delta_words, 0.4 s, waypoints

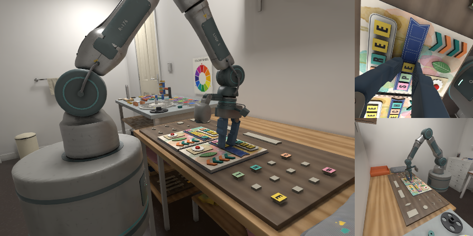R 147 277 700, -14 99 -8, -87 -16 -47, 28. Camera 319, -2 23 97, 100 7 0

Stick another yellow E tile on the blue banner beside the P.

R right 1 up 7 away 1 tipaway 0 open 1
